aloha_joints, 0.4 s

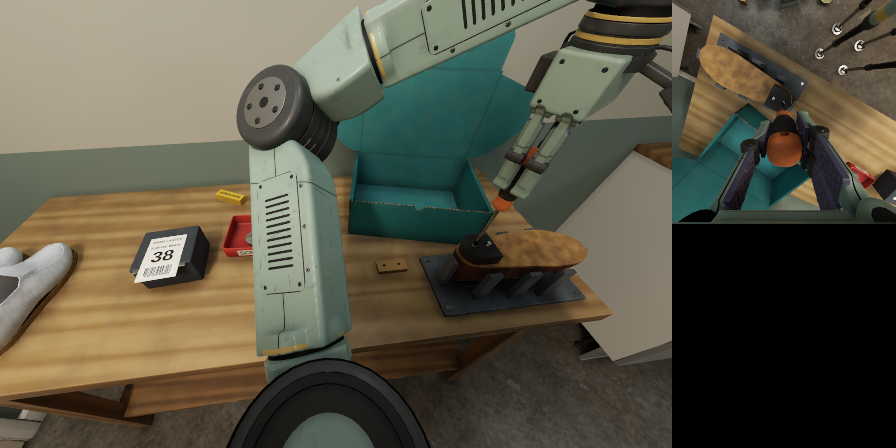R joints -11 117 56 97 57 116 47, 502 -286 303, 2 -2 -100, -52 86 -3, 31. Torso joints 618. Base. Head -4 46. Camera 236 -5 498, 69 -5 -72, -7 -100 0
[-0.194, 2.048, 0.970, 1.685, 0.989, 2.017, 0.823, 0.26, 0.618, 0.000, 0.000, 0.000, -0.068, 0.804]

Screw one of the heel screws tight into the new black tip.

[-0.199, 2.034, 0.964, 1.697, 1.000, 2.018, 1.783, 0.18, 0.618, 0.000, 0.000, 0.000, -0.071, 0.802]
